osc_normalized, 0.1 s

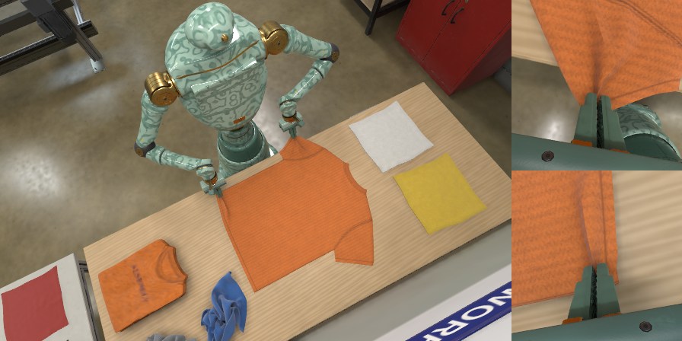R 363 -241 831, 35 -1 -94, -1 -100 1, 3. L 257 231 834, 34 0 -94, -2 -100 0, 3. Base. Camera 857 -149 2189, -36 8 -93, 45 89 -9

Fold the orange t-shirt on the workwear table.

[-0.063, -0.001, -0.002, 0.007, 0.008, -0.002, 0.98, -0.060, 0.004, -0.001, -0.005, 0.025, -0.001, 1.00, 0.000, 0.000, 0.000]
